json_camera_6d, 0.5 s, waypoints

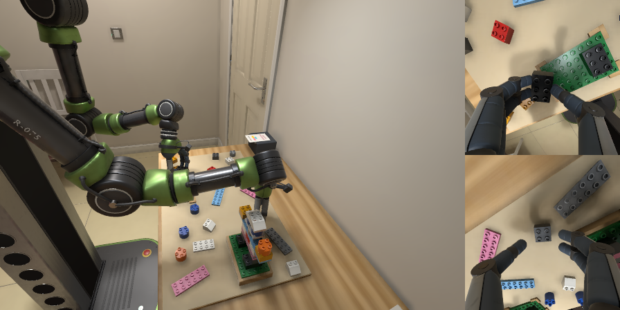R 90 182 707, -5 84 55, -15 54 -83, 50, tips 0 -34 146, 12 33 147, -12 33 147. L -209 56 857, 17 75 64, -35 65 -67, 25, tips 0 20 144, 12 -22 147, -12 -22 147. Base. Camera 601, 5 -84 -55
{"right": {"position": [0.090, 0.182, 0.707], "rotation": [0.988, 0.119, -0.097, -0.146, 0.536, -0.831], "gripper": 0.050, "thumb": [0.000, -0.034, 0.146], "index": [0.012, 0.033, 0.147], "middle": [-0.012, 0.033, 0.147]}, "left": {"position": [-0.209, 0.056, 0.857], "rotation": [0.920, 0.111, -0.376, -0.354, 0.648, -0.675], "gripper": 0.025, "thumb": [0.000, 0.020, 0.144], "index": [0.012, -0.022, 0.147], "middle": [-0.012, -0.022, 0.147]}, "base": [0.000, 0.000, 0.000]}

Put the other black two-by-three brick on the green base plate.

{"right": {"position": [0.090, 0.181, 0.707], "rotation": [0.988, 0.119, -0.097, -0.146, 0.536, -0.831], "gripper": 0.050, "thumb": [0.000, -0.034, 0.145], "index": [0.012, 0.033, 0.147], "middle": [-0.012, 0.033, 0.147]}, "left": {"position": [-0.209, 0.093, 0.842], "rotation": [0.961, -0.111, 0.254, 0.271, 0.574, -0.773], "gripper": 0.010, "thumb": [0.000, -0.010, 0.129], "index": [0.012, 0.006, 0.135], "middle": [-0.012, 0.006, 0.134]}, "base": [0.000, 0.000, 0.000]}
